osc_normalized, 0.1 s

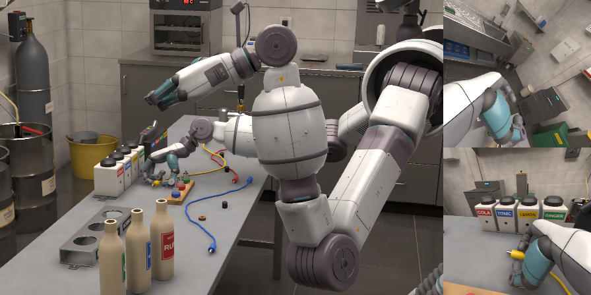R 932 -51 800, -9 55 -83, 98 17 1, 16, tips 25 33 133, 26 83 135, 8 54 92. L 477 661 1304, 90 -20 -39, -10 -96 27, 20, tips 24 -30 133, 25 -87 135, 9 -54 93. Base. Camera -229 1807 1586, 42 -86 -28, -89 -45 1

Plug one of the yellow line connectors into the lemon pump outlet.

[0.000, -0.002, -0.001, 0.000, 0.000, 0.000, 0.81, 0.000, 0.000, 0.000, -0.001, -0.012, 0.000, 0.000, 0.000, 0.000, 0.000, 0.000, 0.000, 0.000, 0.000, 0.000, 0.66, 0.000, 0.000, 0.000, 0.000, 0.000, 0.000, 0.000, 0.000, 0.000, 0.000, 0.000, 0.000]
